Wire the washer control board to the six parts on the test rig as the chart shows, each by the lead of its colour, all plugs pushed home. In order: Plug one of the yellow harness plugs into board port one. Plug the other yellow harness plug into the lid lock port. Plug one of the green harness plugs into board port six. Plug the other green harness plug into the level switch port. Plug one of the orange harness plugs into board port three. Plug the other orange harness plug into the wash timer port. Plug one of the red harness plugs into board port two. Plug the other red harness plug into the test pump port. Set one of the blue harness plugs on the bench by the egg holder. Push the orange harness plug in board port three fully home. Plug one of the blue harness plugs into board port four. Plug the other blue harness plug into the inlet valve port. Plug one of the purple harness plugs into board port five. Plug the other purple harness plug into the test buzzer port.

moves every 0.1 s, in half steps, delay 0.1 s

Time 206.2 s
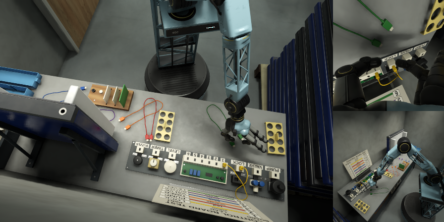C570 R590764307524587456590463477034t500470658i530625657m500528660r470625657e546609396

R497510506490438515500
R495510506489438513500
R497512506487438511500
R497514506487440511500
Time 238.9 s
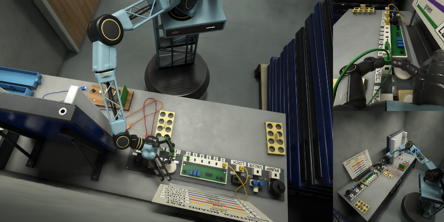C570 R504763289584551483480500402013t500480658i530620662m500516660r470626655e436661394

hold
hold
hold
R500504500
R498510500
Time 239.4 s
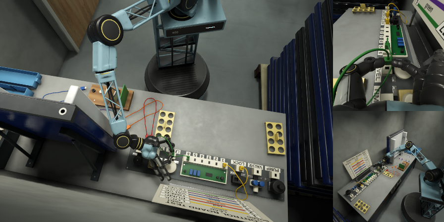C570 R503763290584551482480500402013t500480658i530620662m500516660r470626655e435661395

R496512502500502498500
R494512501
R494510501
R494510501
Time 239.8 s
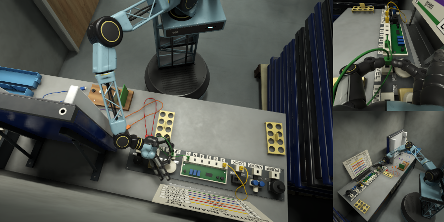C570 R503766290585550482479500402013t500480658i530620662m500516660r470626655e435663395

R496510502
R496512502
R500512500
R500512500
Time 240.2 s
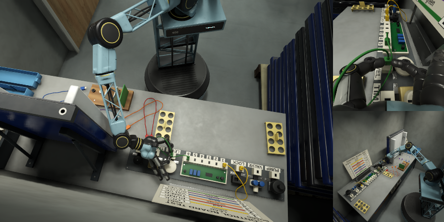C570 R502768290585550482479500402013t500480658i530620662m500516660r470626655e434665395

R500512500
R500510500
R500498500
hold
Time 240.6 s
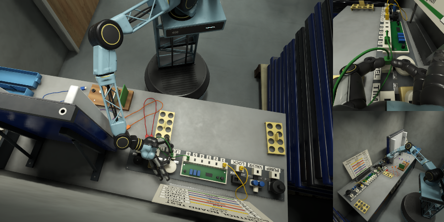C570 R502770290585550482479500402013t500480658i530620662m500516660r470626655e434666394

hold
hold
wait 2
R500502500
R500506500
